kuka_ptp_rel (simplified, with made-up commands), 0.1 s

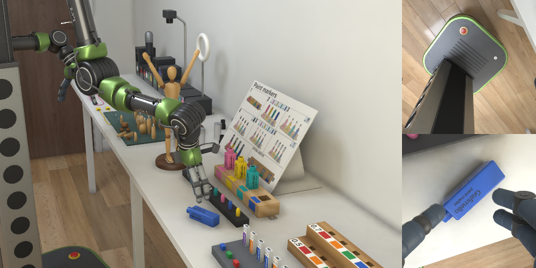R joints 75 8 79 24 -103 35, 237 -629 79, 8 -27 -96, -37 -90 22, 46, tips 0 -32 146, 12 30 146, -12 31 147. L joints -2 -43 132 34 -67 119, 235 159 169, 0 0 -100, 57 -82 0, 126, tips 0 75 145, 12 -74 147, -12 -74 147. Torso joints 754. Base. Camera -507 -1597 697, 57 74 -34, 79 -61 1

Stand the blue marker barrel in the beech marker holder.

R: PTP_REL {A1 -0.67, A2 0.25, A3 -0.22, A4 -3.38, A5 -0.95, A6 -5.57}
R: GRIP(46.0)
